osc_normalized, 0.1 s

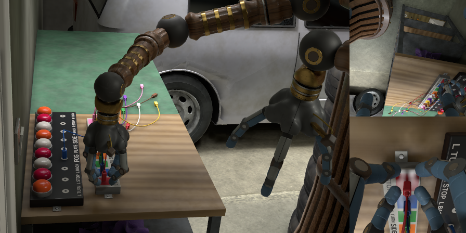R 737 -8 59, 0 -3 -100, 71 -71 2, 37, tips 0 -28 179, 29 0 179, 0 29 179, -29 0 179. L 395 369 322, 5 -20 -98, 53 83 -15, 195, tips 0 110 179, 110 0 179, 0 -110 179, -110 0 179. Base. Camera 891 1336 885, -23 -88 -42, -97 21 10

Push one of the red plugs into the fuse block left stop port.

[0.001, -0.036, 0.034, 0.000, 0.000, 0.000, 0.84, 0.000, 0.020, 0.001, -0.015, 0.000, 0.001, 0.000, -0.016, 0.001, 0.019, 0.000, 0.001, -0.001, -0.004, 0.002, 0.000, 0.000, 0.000, -1.00, 0.000, 0.000, 0.000, 0.000, 0.000, 0.000, 0.000, 0.000, 0.000, 0.000, 0.000, 0.000, 0.000, 0.000, 0.000]
